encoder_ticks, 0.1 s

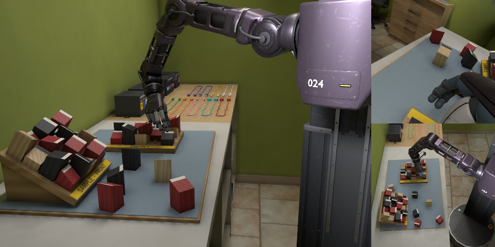R joints -5 110 -90 74 25 73 44, 101 -530 91, -18 25 -95, 81 58 0, 52, tips 13 7 104, 20 71 105, 6 71 105, -8 33 53, -19 34 48. Torso joints 668. Base. Camera 877 276 393, -71 -66 -25, -67 74 -2
1994,3295,1027,2894,2333,2884,2545,52,13,7,104,20,71,105,6,71,105,-8,33,53,-19,34,48,668,0,0,2048

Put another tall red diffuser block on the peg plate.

1990,3362,1095,3030,2297,2794,2536,51,13,8,104,20,71,105,6,71,105,-8,33,56,-18,33,49,667,0,0,2048
